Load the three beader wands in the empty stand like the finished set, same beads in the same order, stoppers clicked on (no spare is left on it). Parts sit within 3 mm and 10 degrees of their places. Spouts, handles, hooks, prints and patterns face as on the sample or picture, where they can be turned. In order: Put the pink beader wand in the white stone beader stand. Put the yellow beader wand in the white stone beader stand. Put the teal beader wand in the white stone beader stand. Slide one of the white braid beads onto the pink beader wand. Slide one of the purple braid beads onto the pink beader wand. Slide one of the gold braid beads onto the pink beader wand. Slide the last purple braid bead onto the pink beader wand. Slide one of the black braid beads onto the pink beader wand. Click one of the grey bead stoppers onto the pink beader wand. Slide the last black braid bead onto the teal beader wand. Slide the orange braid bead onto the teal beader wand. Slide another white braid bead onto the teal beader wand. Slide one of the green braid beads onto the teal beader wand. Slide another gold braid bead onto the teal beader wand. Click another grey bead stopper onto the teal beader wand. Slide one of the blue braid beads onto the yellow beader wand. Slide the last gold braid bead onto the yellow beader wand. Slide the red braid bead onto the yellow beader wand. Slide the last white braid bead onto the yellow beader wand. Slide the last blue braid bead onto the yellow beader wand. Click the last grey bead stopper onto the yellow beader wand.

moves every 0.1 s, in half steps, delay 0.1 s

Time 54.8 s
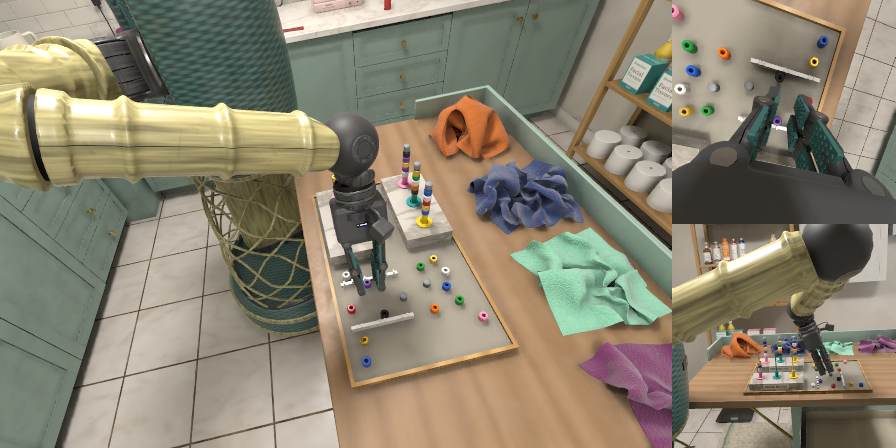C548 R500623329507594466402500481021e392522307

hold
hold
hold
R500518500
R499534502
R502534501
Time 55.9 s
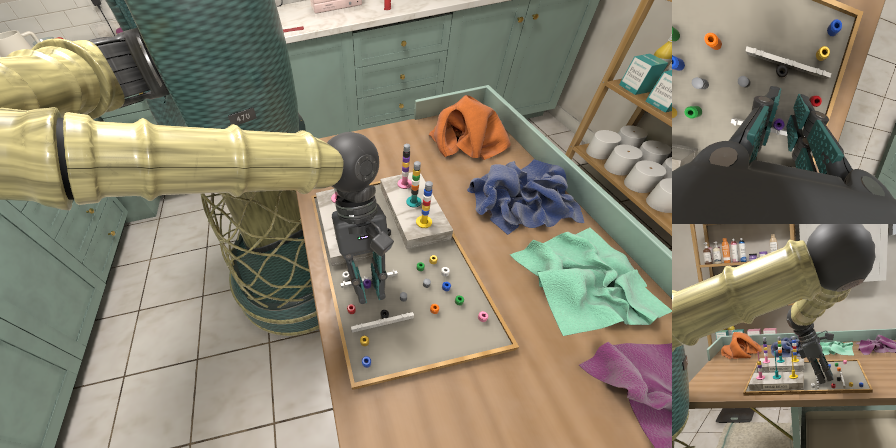C548 R500631330507594467402500481021e395526306

hold
hold
hold
hold
hold
R500478500
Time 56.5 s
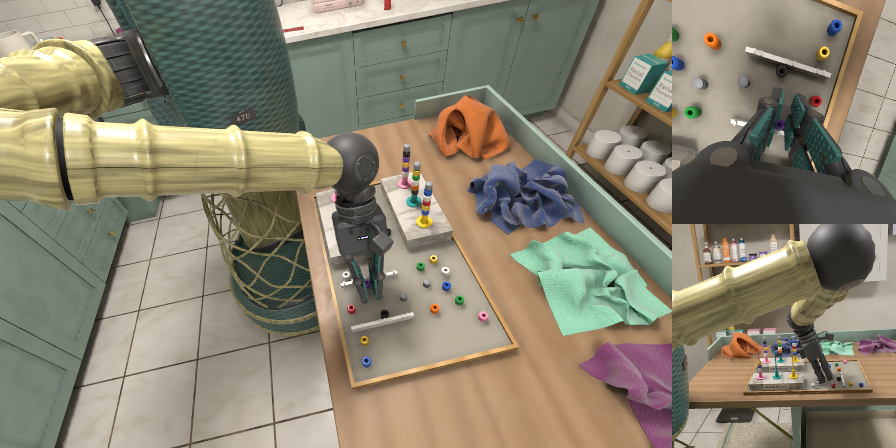C548 R500631330507594467402500481013e395526306

R499452502
R499428506500498500500e480466509
R499416513e478460512
R495410523500498500500e480452516
R493410533500496500500
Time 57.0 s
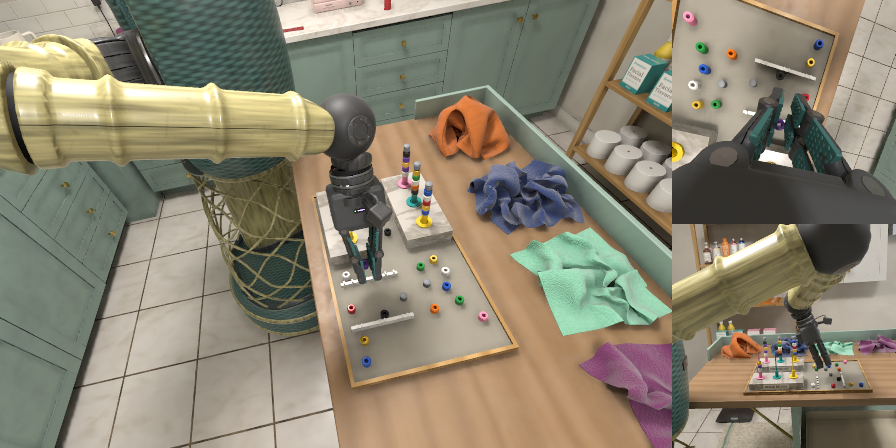C548 R500614331508594466402501480013e391519308

R490416550
R486430564502498501500
R483448576501496503500
R481464587499496502500e512468519
R479478593500496500500
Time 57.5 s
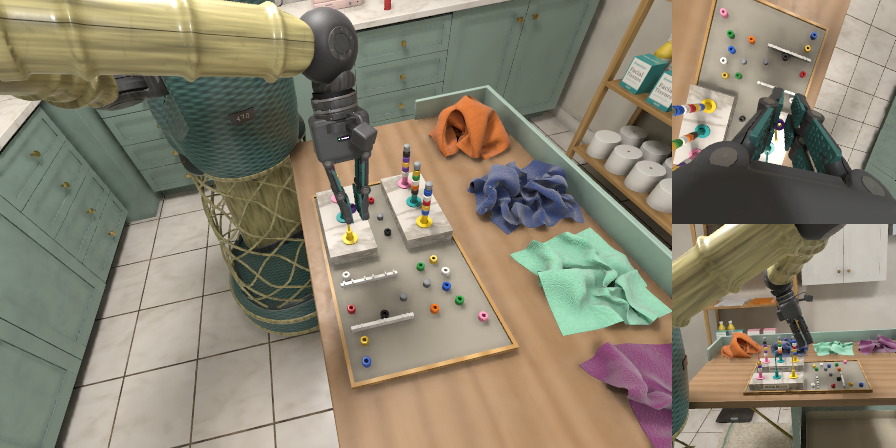C548 R496595348509594466403500476013e388505314

R478490595
R478498595502498501500
R481502594502496501500
R483508584e539486517
R484512568e536494513
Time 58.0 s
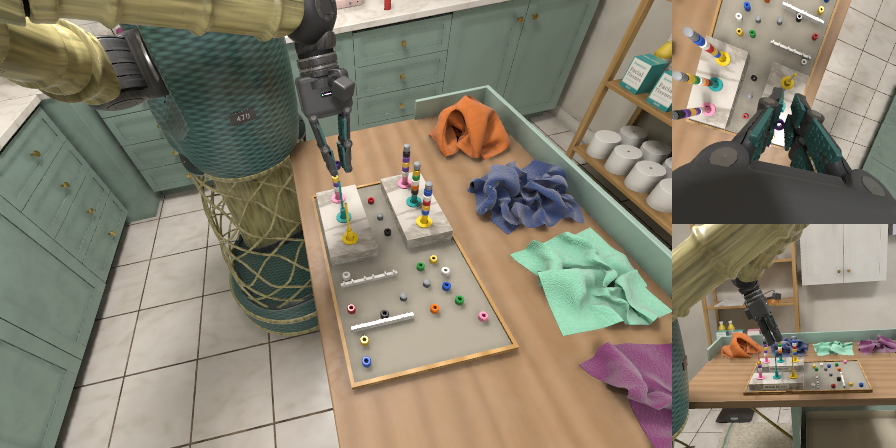C548 R490593373510594467404500473013e395497320

R490516543502498501500
R496516521
R499512509
hold
hold
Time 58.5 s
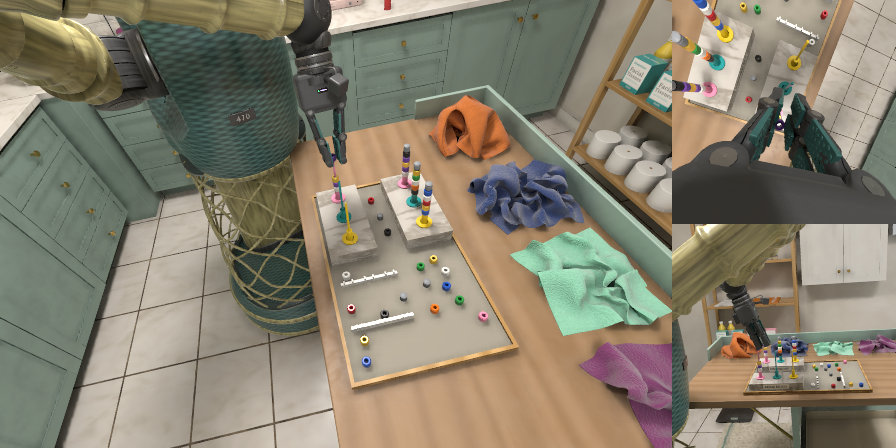C548 R488596382509594467404500472013e402497322

hold
R500510500
R500524500
R503538499
R502544501
R500536500
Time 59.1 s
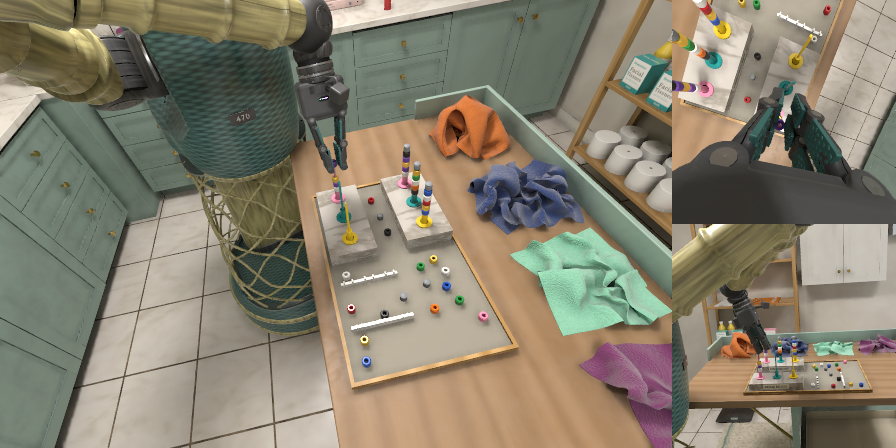C548 R488601382509594467404500472013e404499322

R499522502500500500510
R499510502500500500508
hold
hold
hold
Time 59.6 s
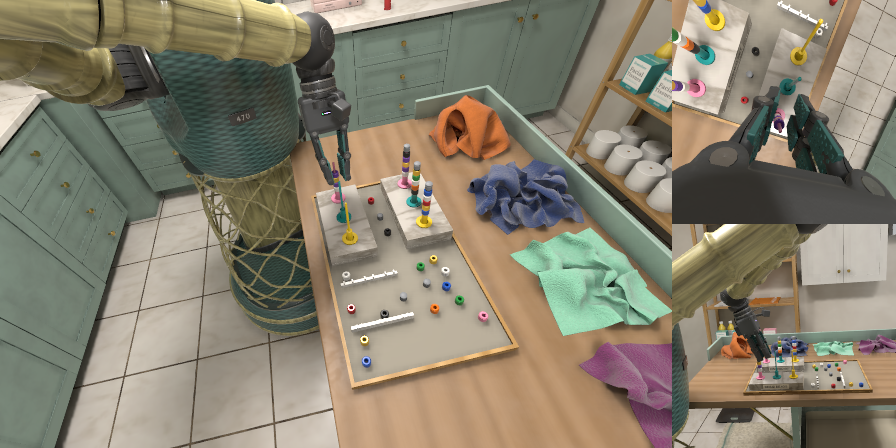C548 R488607382509594467404500472021e407501321

hold
R502478497e484496495
R504456486503502499500
R511448460507502500500
R518452433511502502500
R525470414512504503500
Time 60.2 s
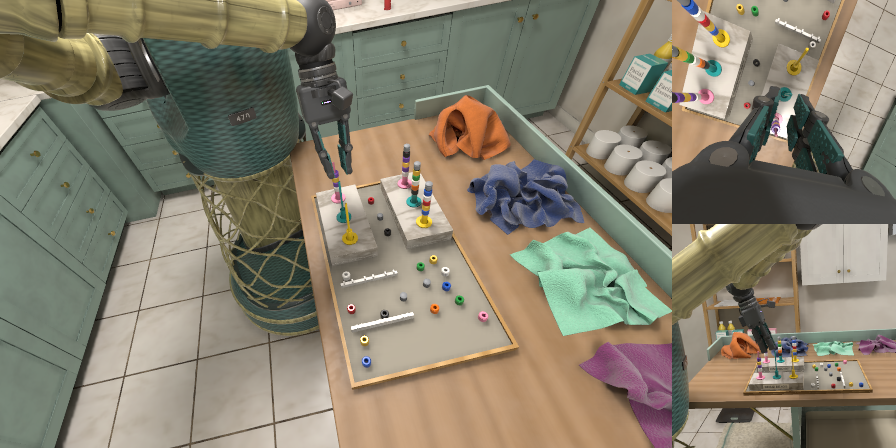C548 R490598376509595471404501473021e400500319

R529490405512504503500e452540467
R529502400512502503500e462548467
R529512400512502503500e471548470
R527520404511504502500e480546476
R528526407511504502500e486546477
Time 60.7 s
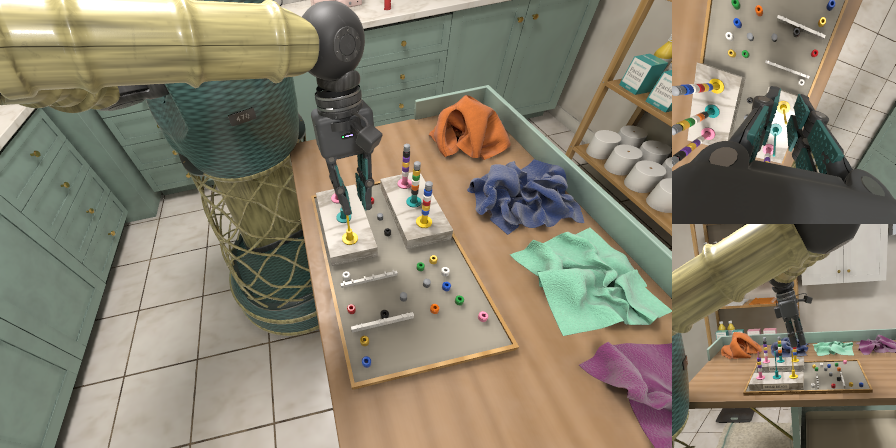C548 R497597349505598483403501476021e388510311

R528536411511502502500e495550478
R524550416511502502500e502556478
R521568428511504502500
R518578441511504502500
R513578464508502503500
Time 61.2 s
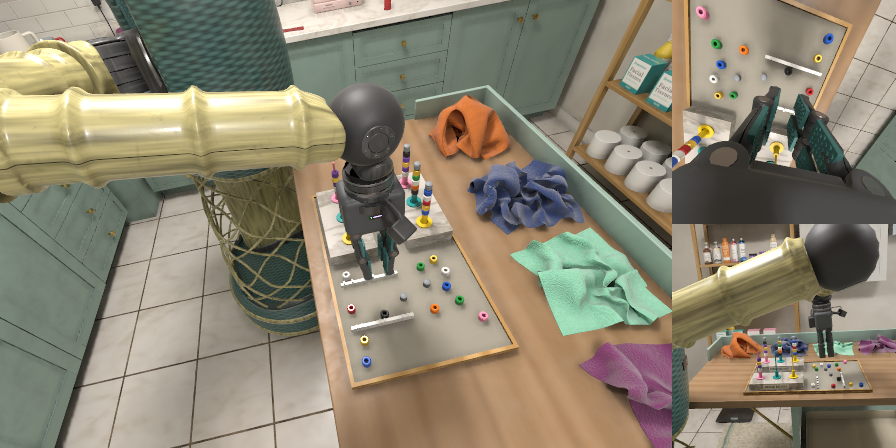C548 R504611327502600494402501480021e387525305

R507572481508502503500
R503552495504502500500
R501534498
R501516503500500500500
hold
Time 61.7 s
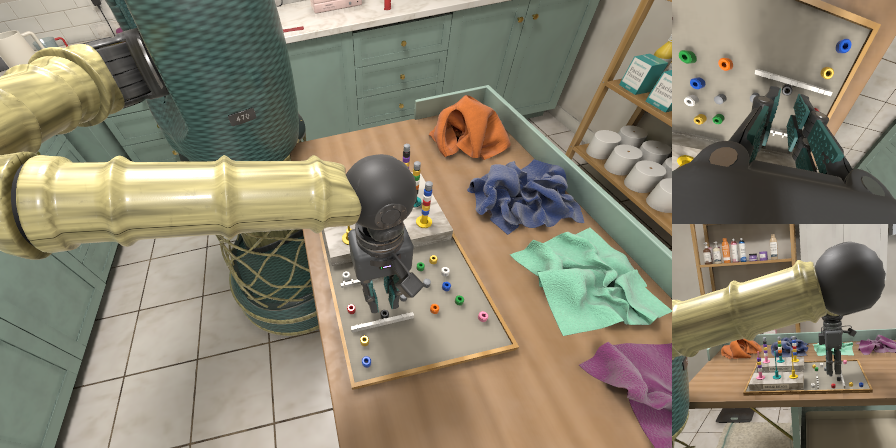C548 R505625322500600500402500481021e390536302

R500498500
R500498500
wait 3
R502498501
hold
hold
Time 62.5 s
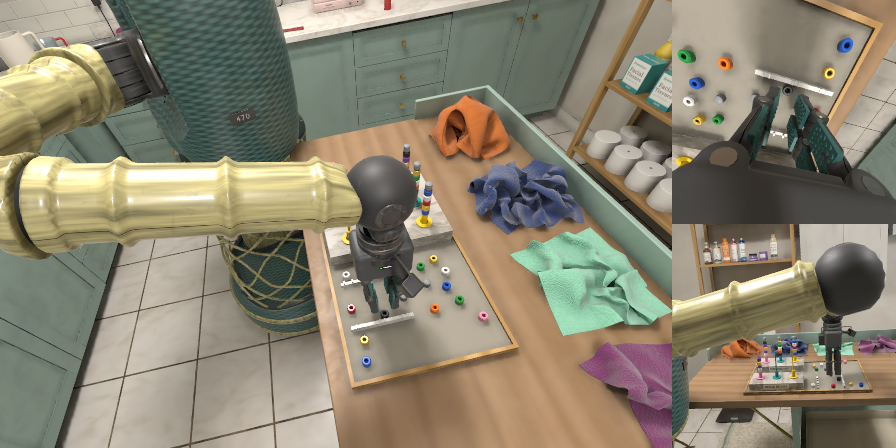C548 R506625322500600500402500481021e390536302

hold
R500518500
R500534500
R500534500
R500524500e500520496
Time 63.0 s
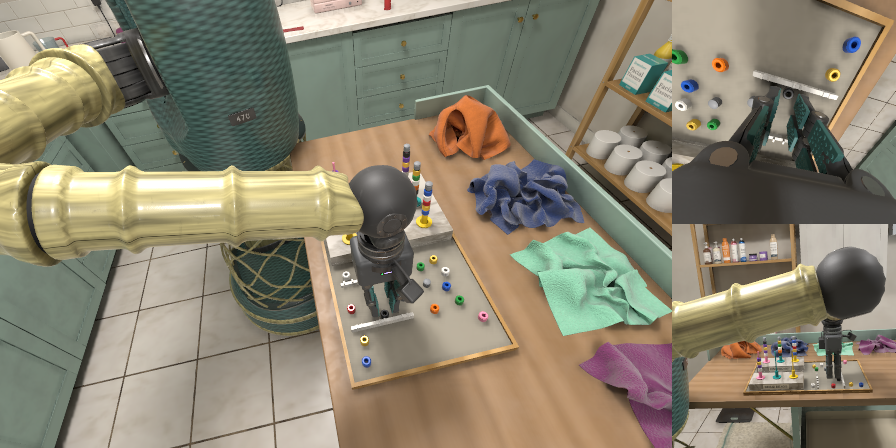C548 R506630322500600500402500481021e391538302

R499514502
hold
hold
R502498501500500500479
hold
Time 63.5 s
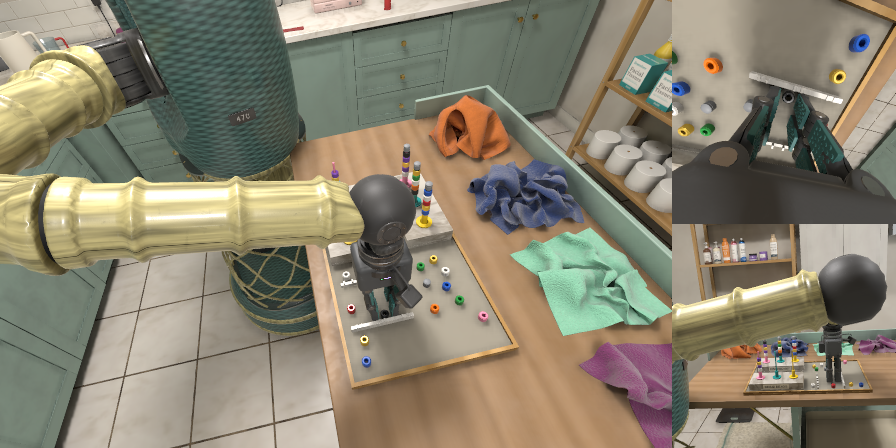C548 R506632322500600500402500481021e391540302

hold
hold
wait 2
R499478502
R500452504
R498426511
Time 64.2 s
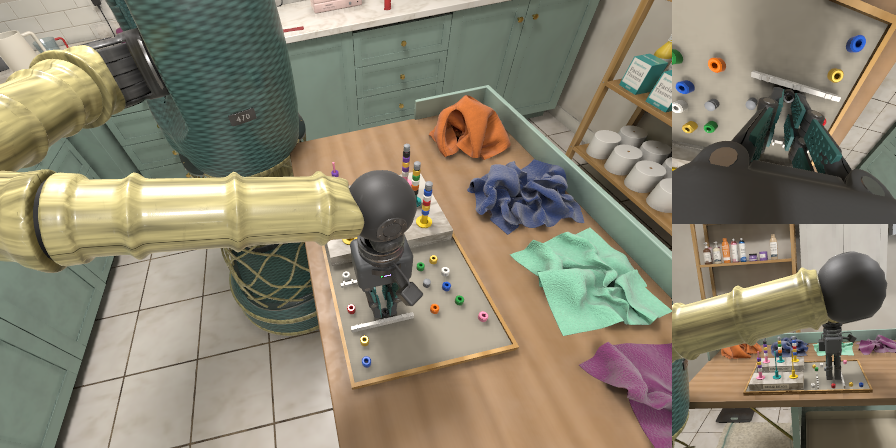C548 R506629322500600500402500481013e391539302

R493414522500498500500
R489412536500496500500
R484416551e484458511
R482428567502498501500
R478440576502496501500
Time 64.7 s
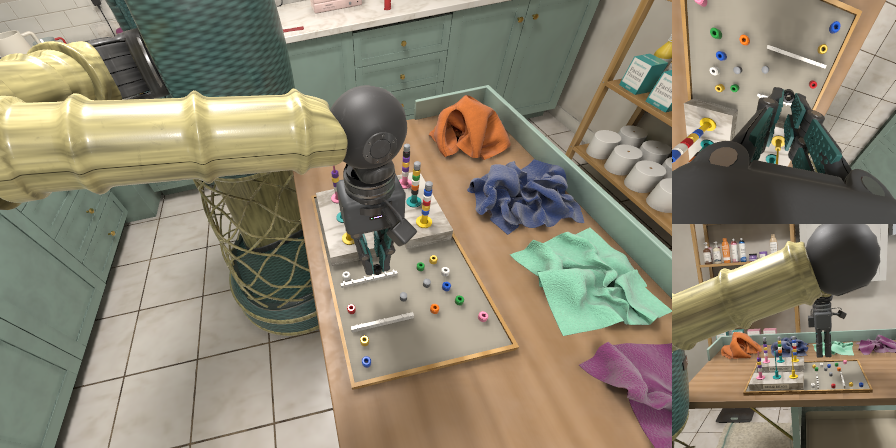C548 R503607332501600499402501479013e387527305

R476454587
R475464593502498501500
R474476594502496501500e505474510
R473484596e510478511
R473488596502498501500e514476511
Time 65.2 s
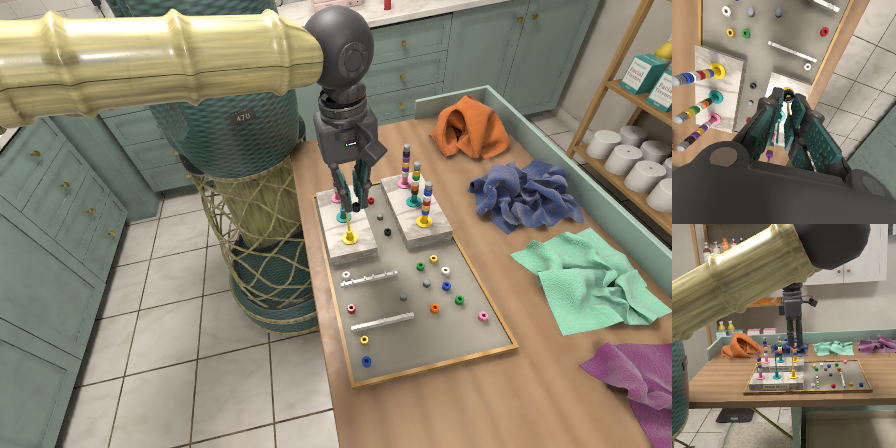C548 R496596356501600499403501476013e386517308

R473490599502498501500e520478513
R473494599502496501500e524476515
R473498596e528476515
R476504584e529482514
R480512570502498501500e529490511
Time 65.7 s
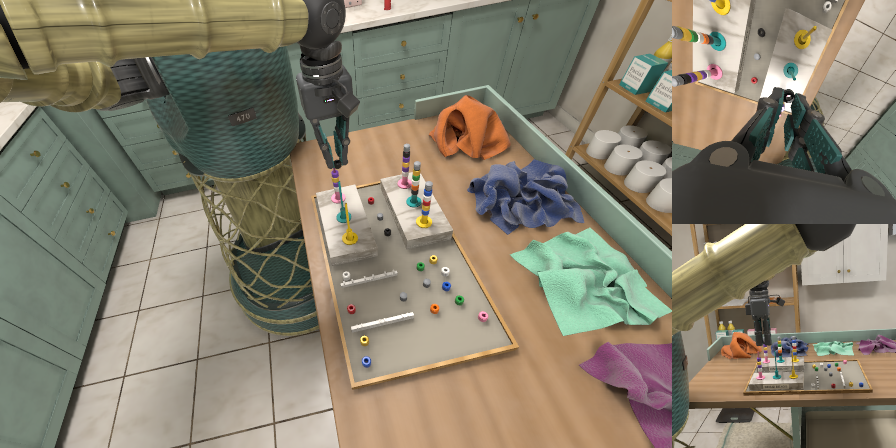C548 R488594382501600500403500474013e391509312

R488518545e523500505
R496518521e514506500
R499512506
hold
hold
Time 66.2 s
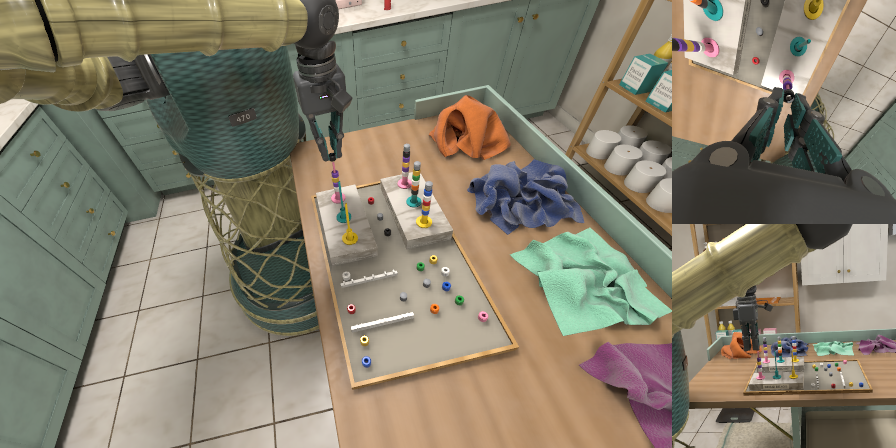C548 R485598391500600500404500473013e397508314

R502500501
hold
hold
R500512500
R500522500
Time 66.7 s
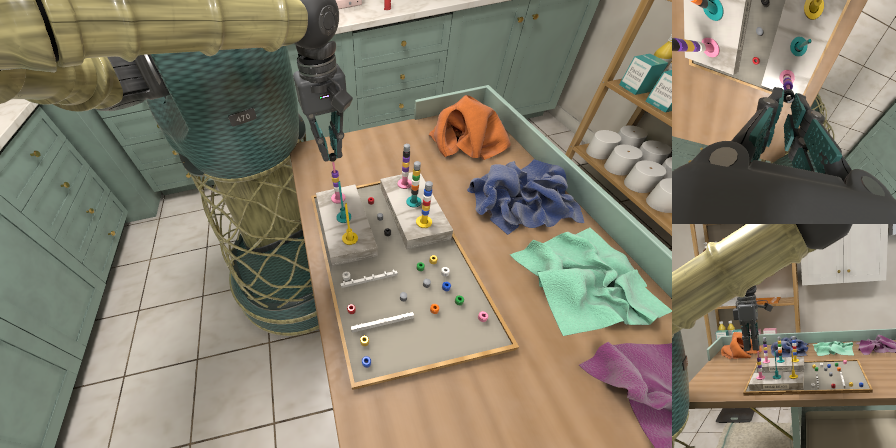C548 R485598391500600500404500473013e397509314

R500524500
R500522500
R500520500
R500518500498500499510
R502510501498500499508
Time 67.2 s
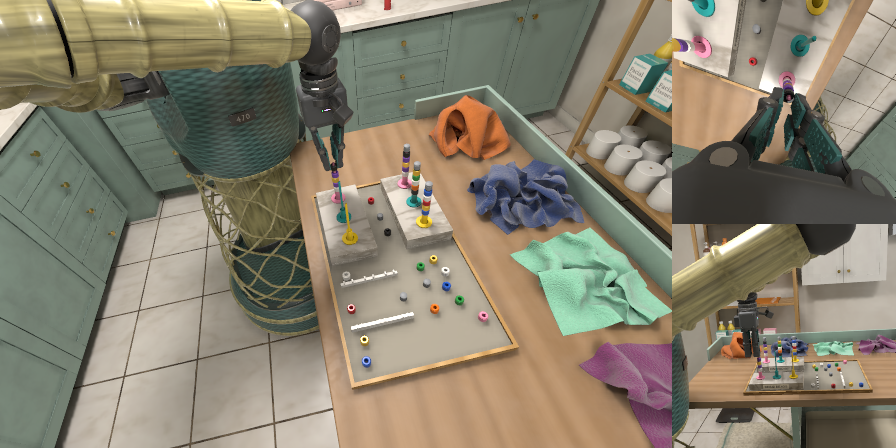C548 R485604391500600500404500473013e399511313

hold
hold
R500500500
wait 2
R500474500
R507450497e486486503
R530448486e498490503
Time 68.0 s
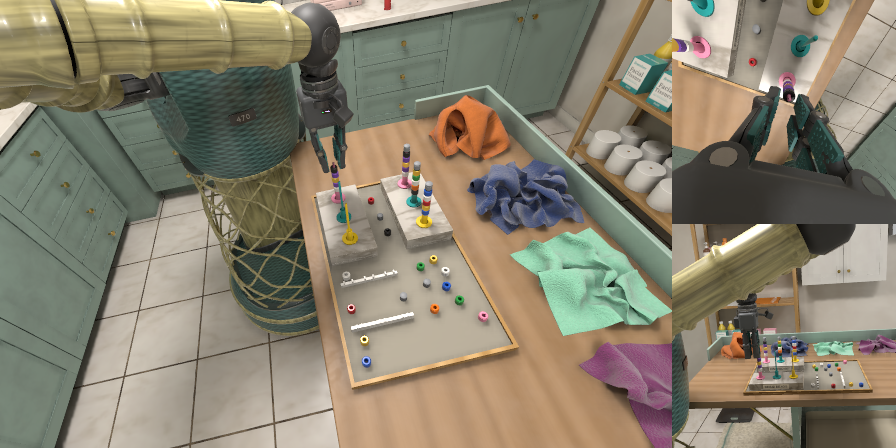C548 R485603391500600500404500473021e399510314

R555466473502500501496
R570510464
R572556465
R562584468
R551594475e550556491
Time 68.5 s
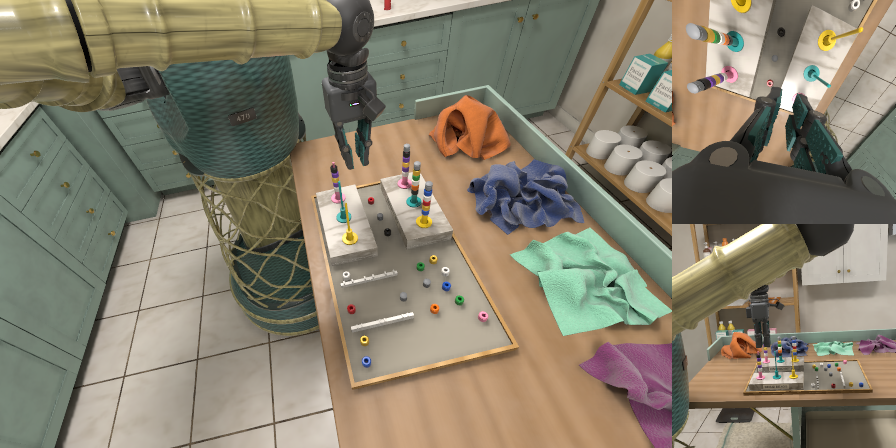C548 R500601383500600501404500473017e405513314

R534592484e540556489
R518582490e529546492
R508562495e518532495
R503540499
R500518500
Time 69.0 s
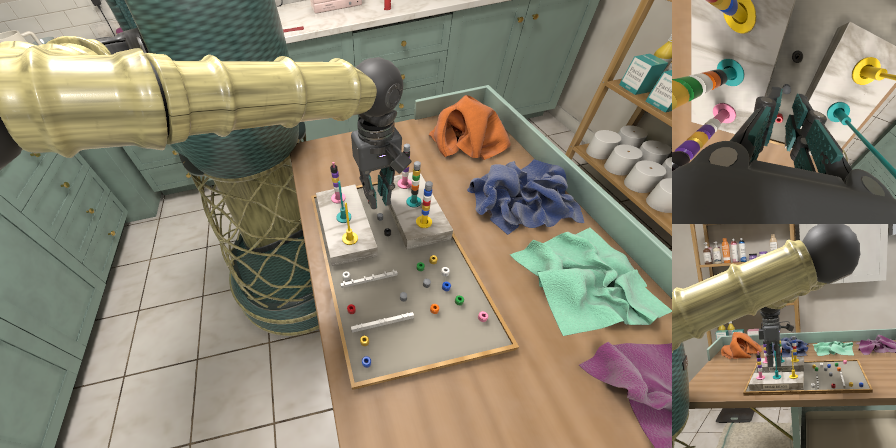C548 R508623379500600501404500473017e415526312

hold
R499500502
hold
hold
hold
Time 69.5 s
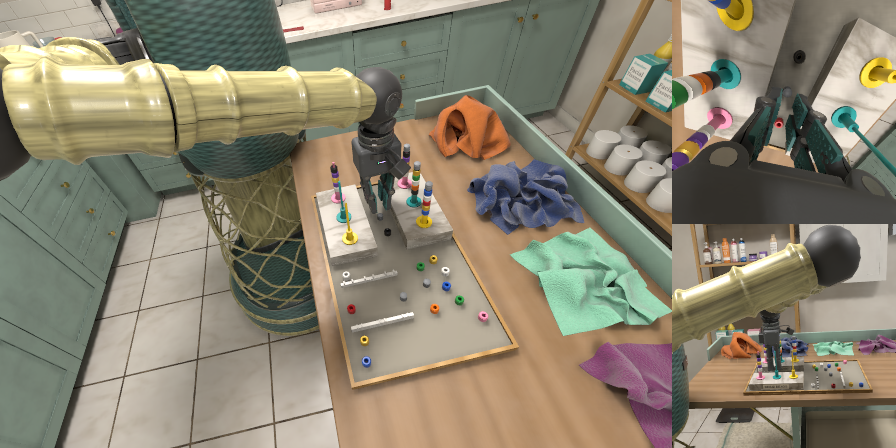C548 R508626379500600500404500473017e416527312

R500516500
R500532500
R502534501
R502524501
R499514502
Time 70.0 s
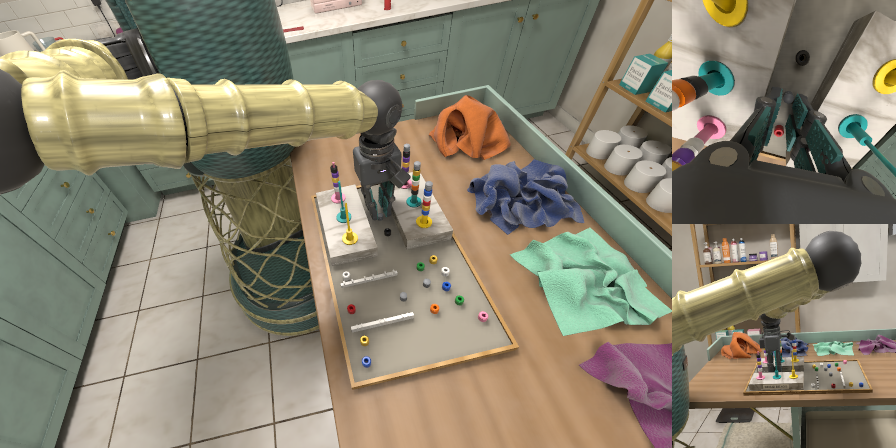C548 R508631379500600500404500473017e417529312

hold
R500500500
R500498500500498500483
hold
hold
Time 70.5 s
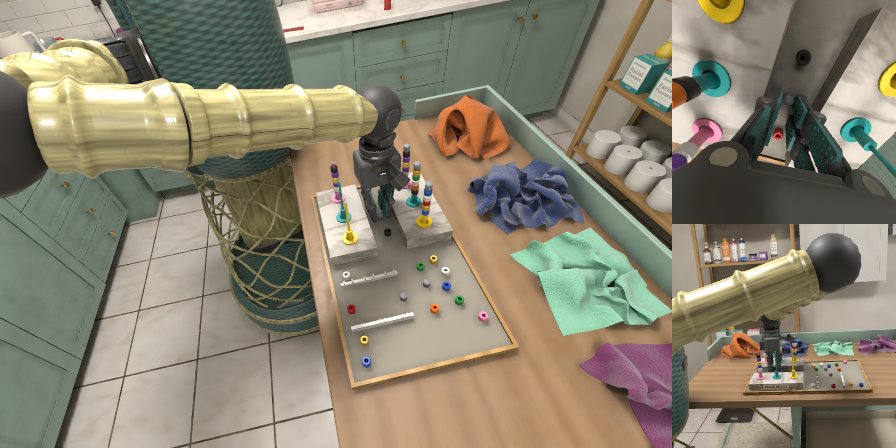C548 R508633379500600500404500472013e418530312

hold
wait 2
R500478500
R499452502
R492428505e477466502
R487414506
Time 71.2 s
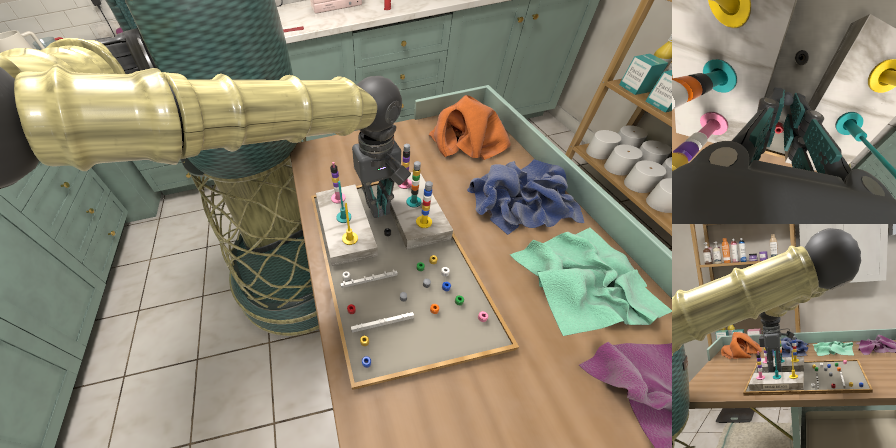C548 R508628379500600500404501472012e416527312

R476408511
R462412519
R445424527
R433438531e448462503
R434456530e452474501
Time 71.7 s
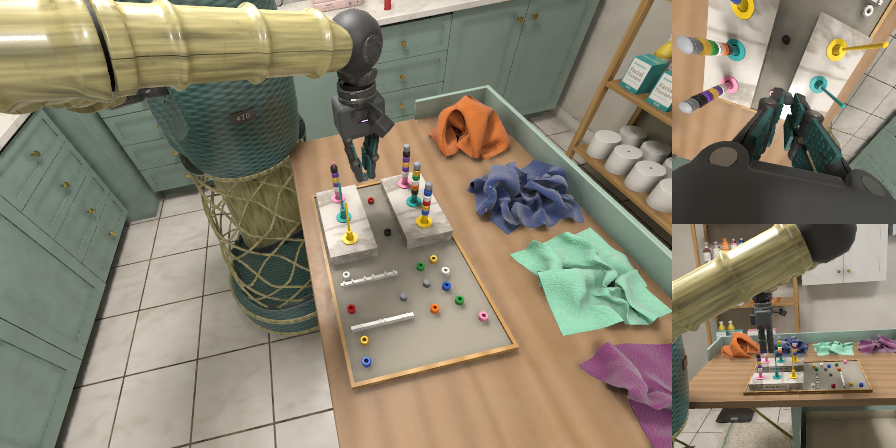C548 R499604384501600500404501472012e405513314

R442470528e462480500
R459488519e477488500
R478502512e489498498
R491506504
R497502501
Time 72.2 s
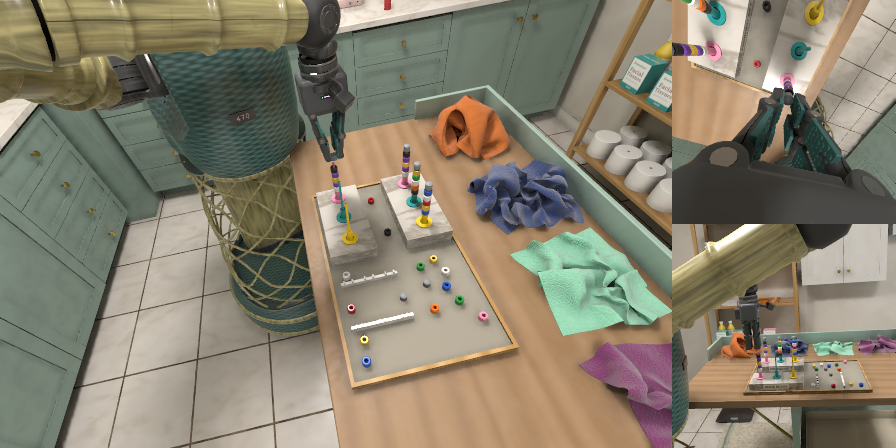C548 R486598390500600500404500472012e396509314

hold
hold
R502512501
R500524500
R500522500
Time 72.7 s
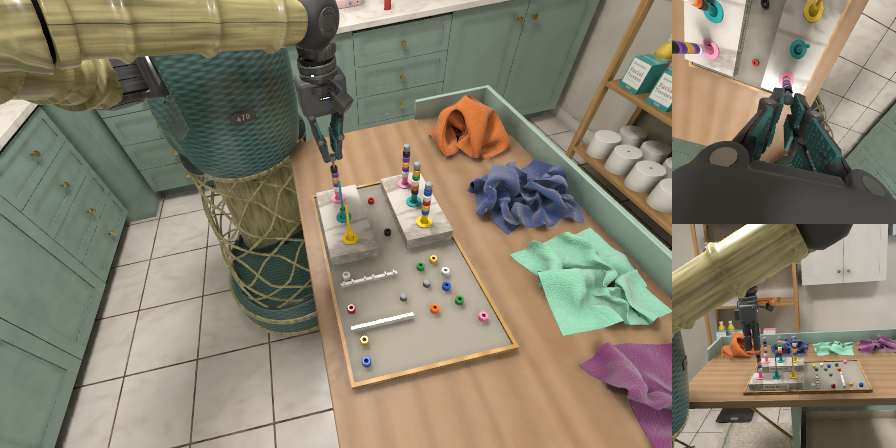C548 R486599390500600500404500472012e397509314

R500514500
R500508500
hold
R500506500500500500500
hold
hold
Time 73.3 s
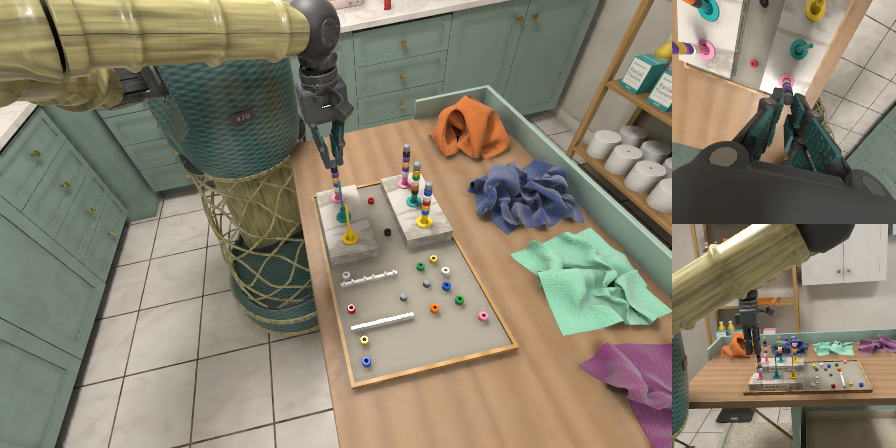C548 R486602390500600500404500472012e398510313

R500502500
R500500500500500500510
R500500500500502500509
hold
hold
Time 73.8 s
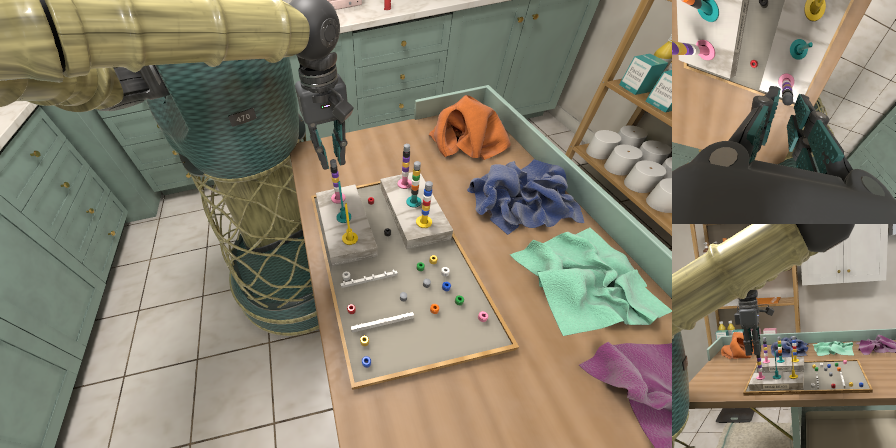C548 R486602390501600500404500473021e398510314

hold
hold
R503478499
R509458494
R527458472500502500500e491496499
R547472447500504500500
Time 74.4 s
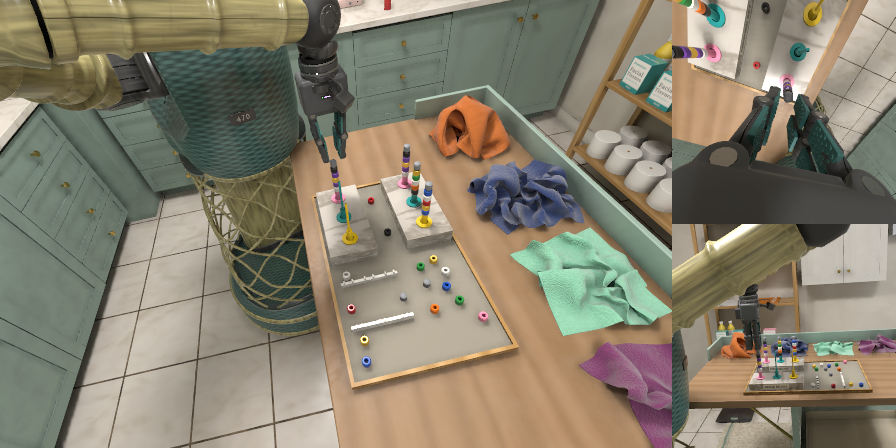C548 R487596388501600500404501473021e396508314

R560504434
R563532433500504500497
R561548437500506500500e529542488
R558556437e532548487
R552566443498504499500
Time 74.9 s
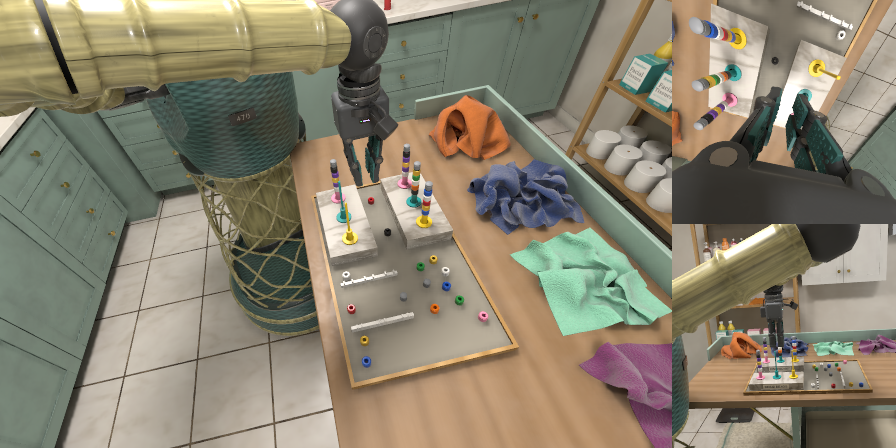C548 R503601371500600501403500477018e400514312

R547574452498504499500
R533572466498504499500
R520568479
R509550489499502497500
R504532498499502497500
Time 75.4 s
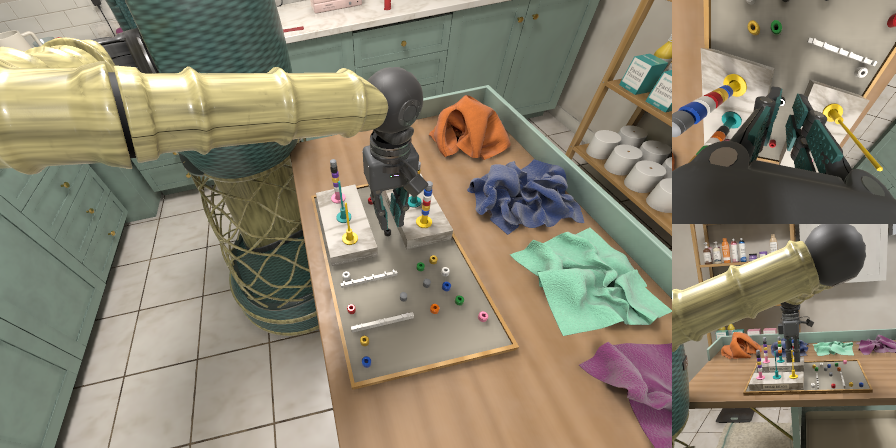C548 R513620361500600500402500480018e408526310

R500514500
hold
hold
R500520500
R500538500e508524495
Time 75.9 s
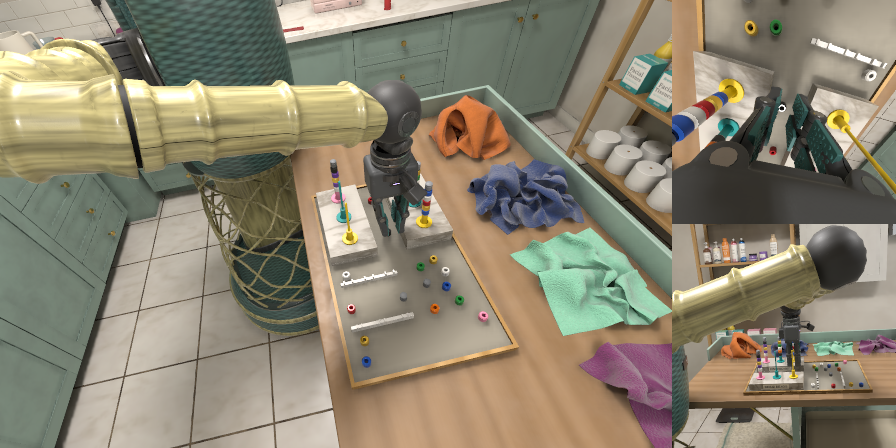C548 R513623361501600500402501481018e409528309

R500536500e508526495
R500528500
R500522500
R500520500
R502512501
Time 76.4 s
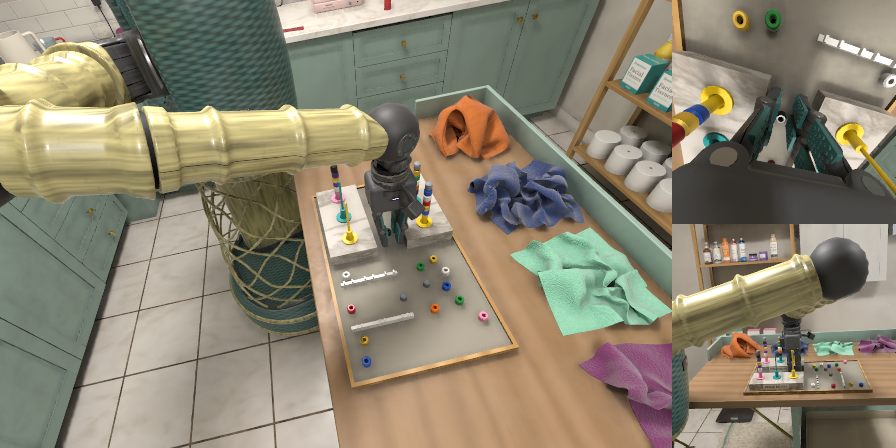C548 R513631360501600500402501481017e411533308

R502506501
hold
R502502501499500502483
hold
hold
hold
